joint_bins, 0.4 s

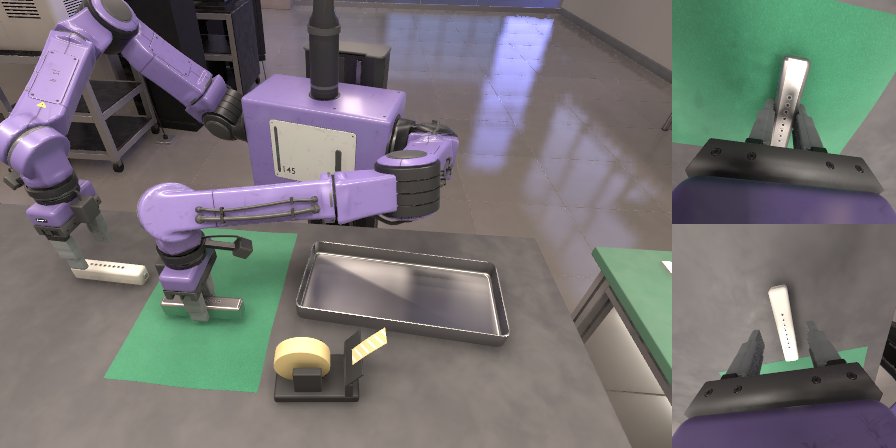R joints 158 34 19 101 115 83 78, 492 -292 77, -1 0 -100, -98 -20 0, 60. L joints 109 4 78 74 78 104 139, 503 -57 29, -1 0 -100, 97 25 0, 28. Torso joints 628. Base. Camera 817 289 566, -72 -24 -65, -33 94 1

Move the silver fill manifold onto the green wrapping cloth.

128 128 128 128 128 128 128 163 127 128 128 128 128 127 128 0 128 128 128 128
